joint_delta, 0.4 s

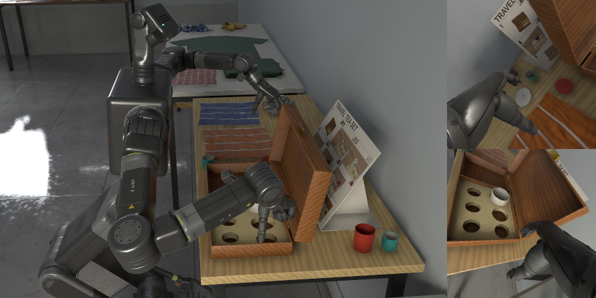R joints -7 72 23 117 102 -78 -34, 350 -355 145, -3 3 -100, 56 83 1, 90, tips 15 -5 124, 24 99 125, 6 99 125, -10 40 66, -22 39 59. L joints 78 83 -71 114 84 -57 9, 451 356 160, -1 0 -100, -92 39 0, 96, tips 15 12 123, 23 -106 124, 6 -106 125, -10 -40 66, -21 -39 60. Torso joints 250. Base. Camera 169 -1334 870, 6 89 -45, 100 -7 -1

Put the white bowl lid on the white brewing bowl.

R570542428364553477338501t500500500i500500500m500500500r500500500l500500500 L484471494453493524470500t500500500i499500500m500500500r500500501l500500500 B500500500
